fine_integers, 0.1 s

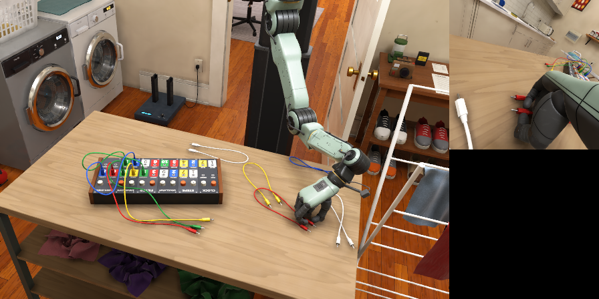R 679 274 -1, 14 -5 -99, 56 -82 13, 4, tips 22 39 129, 24 72 131, 7 52 89, -13 48 80. Base. Camera 1662 220 993, -77 -20 -60, -30 95 6
67907,27384,-72,29017,9146,1845,409,2228,3894,12861,2409,7210,13106,744,5216,8914,-1342,4838,8016,0,0,0

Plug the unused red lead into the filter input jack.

67903,27294,-183,28995,9134,1819,66,2228,4044,12858,2457,6612,13104,739,5226,8935,-1344,4834,8022,0,0,-1
